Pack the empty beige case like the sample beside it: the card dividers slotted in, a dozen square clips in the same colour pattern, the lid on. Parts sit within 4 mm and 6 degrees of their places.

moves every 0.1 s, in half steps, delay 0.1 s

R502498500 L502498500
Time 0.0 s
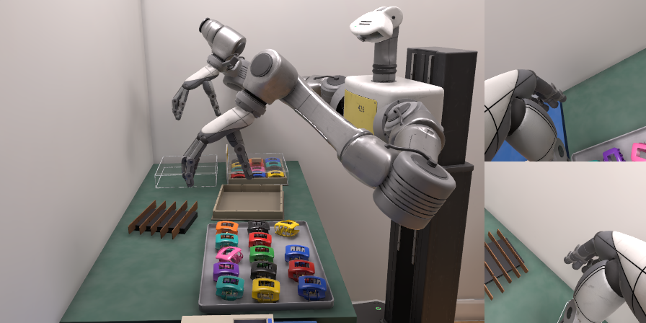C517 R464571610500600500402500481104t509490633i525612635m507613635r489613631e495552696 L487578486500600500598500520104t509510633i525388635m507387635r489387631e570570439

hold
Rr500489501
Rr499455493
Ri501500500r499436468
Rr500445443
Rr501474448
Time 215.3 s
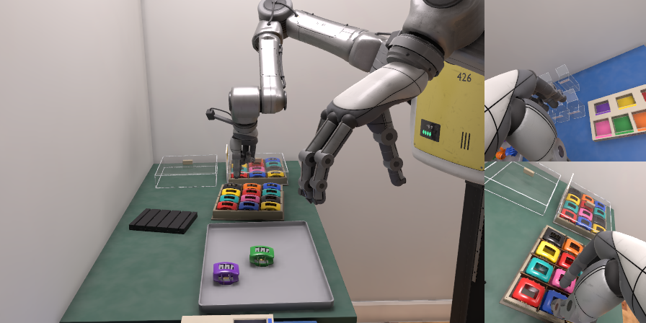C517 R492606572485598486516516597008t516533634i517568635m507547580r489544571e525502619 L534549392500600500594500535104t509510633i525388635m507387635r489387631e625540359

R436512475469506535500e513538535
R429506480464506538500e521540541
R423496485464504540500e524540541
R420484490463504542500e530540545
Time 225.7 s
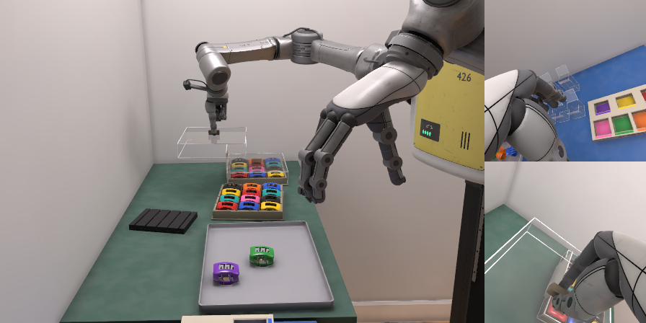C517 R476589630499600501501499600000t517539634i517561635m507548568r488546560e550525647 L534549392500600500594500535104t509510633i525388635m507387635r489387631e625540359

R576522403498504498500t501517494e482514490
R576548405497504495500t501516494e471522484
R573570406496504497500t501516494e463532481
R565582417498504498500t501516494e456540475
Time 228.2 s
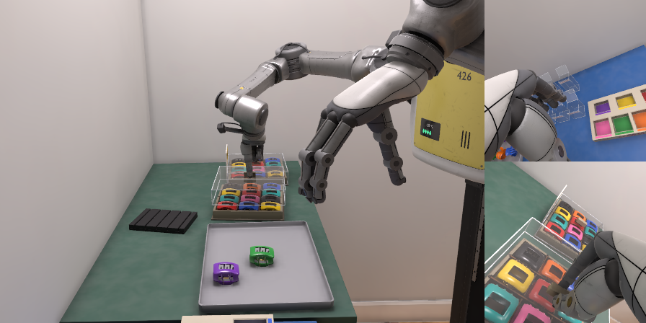C517 R503613597501600501507499600000t517539634i518562636m507548568r488546560e539536640 L534549392500600500594500535104t509510633i525388635m507387635r489387631e625540359

R502510500t500516494
R502510500t500516494
R502508500t501516494
R502508500t501516494
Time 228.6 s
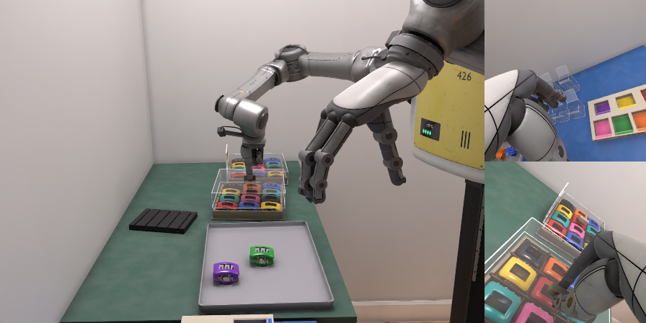C517 R503616597501600501507499600000t517539634i518561636m507548568r488546560e539537640 L534549392500600500594500535104t509510633i525388635m507387635r489387631e625540359

R502510500t501516494
R502510498t501516494
R502508498t501516494
R502508500t501516494
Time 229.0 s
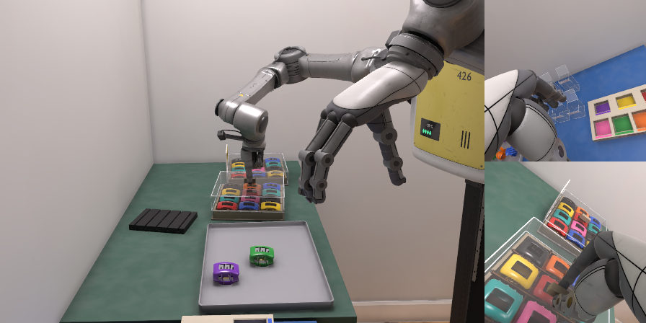C517 R503618597501600501507499600000t517539634i518562636m507548568r488546560e538538640 L534549392500600500594500535104t509510633i525388635m507387635r489387631e625540359

R502510500t501516494
R504510501t501516494
R504508501t501516494
R502508500t501516495
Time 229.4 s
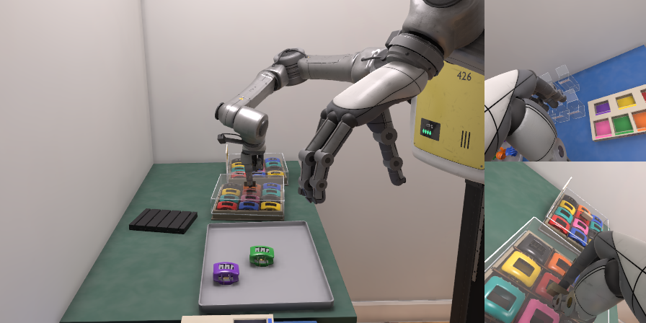C517 R503621597501600501507499600000t517539634i518561636m507548568r488546560e538540640 L534549392500600500594500535104t509510633i525388635m507387635r489387631e625540359

R500508498t501516495
R502506498t501516495
R502504500t501516494
Rt501516494
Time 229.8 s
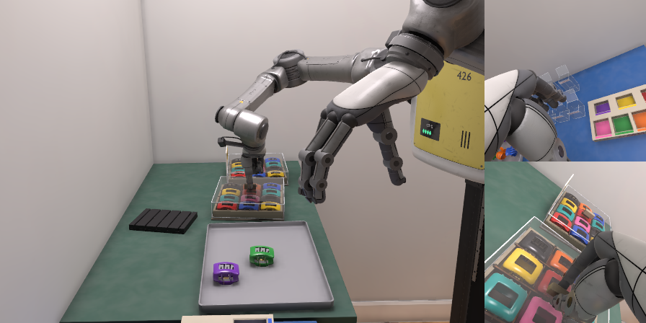C517 R503623597501600501507499600000t517539634i518561635m507548568r488546560e538541639 L534549392500600500594500535104t509510633i525388635m507387635r489387631e625540359

Rt501516494
Rt501516494
Rt501516494
Rt501511497i502489496
Rt500502499i500497499
Rt500499500i500501500
hold
Rt500499500i500501500
Ri500501500
Rt499497500i499504500
Rt499494500i499507500m500499505r500498504
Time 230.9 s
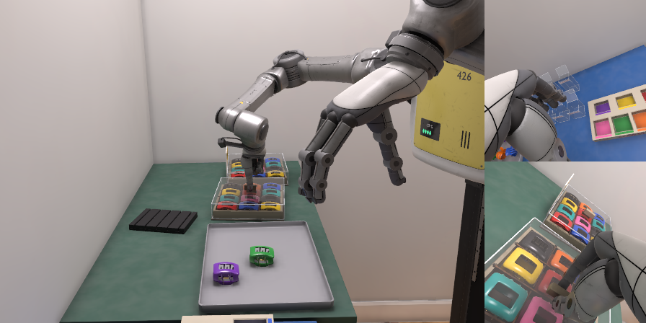C517 R503623597501600501507499600003t516536634i518564636m507548568r488546560e538541639 L534549392500600500594500535104t509510633i525388635m507387635r489387631e625540359

Rr500499506
Rm500499508r501499506
Rt500499500m499500506r501499506
Rr501499505
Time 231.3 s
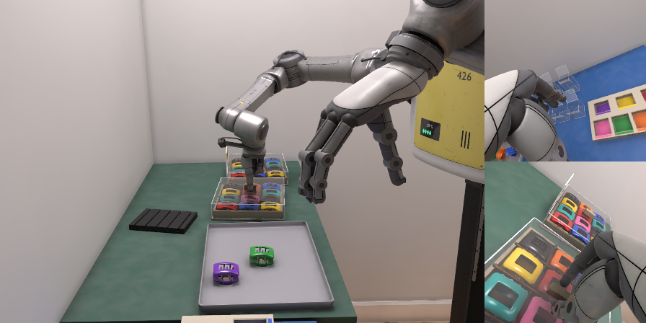C517 R503623597501600501507499600012t515531634i517571636m507547573r489545565e538541639 L534549392500600500594500535104t509510633i525388635m507387635r489387631e625540359

Rm500500502r500499504
R502496500m500500502
R502490500m500500502
R502478500m500500502r500500501
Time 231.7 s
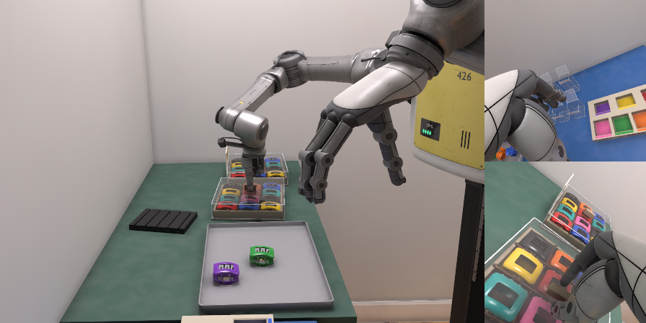C517 R503623597501600501507499600012t515531634i517571636m507547577r489544571e538541639 L534549392500600500594500535104t509510633i525388635m507387635r489387631e625540359

R502468498t499498500i499502499m500500502
R503462496t499494500i499505500
R504460491t498491500i499509500
R506466469t498490500i500511500e477486483
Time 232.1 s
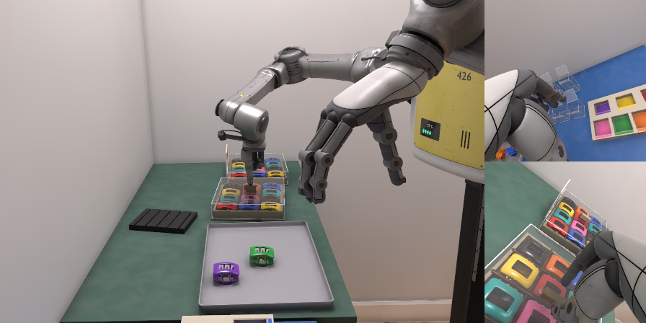C517 R503617597500600501507499600015t515529634i516573635m507547580r489544571e539538640 L534549392500600500594500535104t509510633i525388635m507387635r489387631e625540359

R512474441t498489500i500511500e454488464
R515474411t498489500i500511500e434494442
R520474390t498489500i500511500e420492419 Le496502501
R522474378t498489500i500511500e415484402 Le496502501
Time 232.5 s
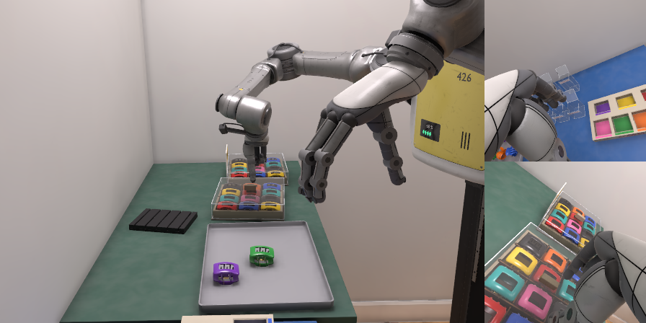C517 R505611585500600501507499600034t513516634i516586636m507547580r489544571e530535633 L534549392500600500594500535104t509510633i525388635m507387635r489387631e625540359

R522472376t498491500i500509500e416474388 Le498504500
R523472374e422464377
R523472374498500500500e433454366
R523472374e445440363
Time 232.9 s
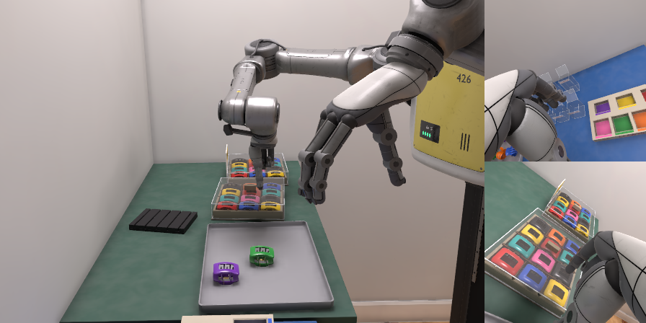C517 R509605558500600501507499600052t511504634i516598636m507547580r489544571e513529609 L534549392500600500594500535104t509510633i525388635m507387635r489387631e625540359

R522472376e461430358
R522472378e475430357
R523474384e487450371
R519480402e497464393
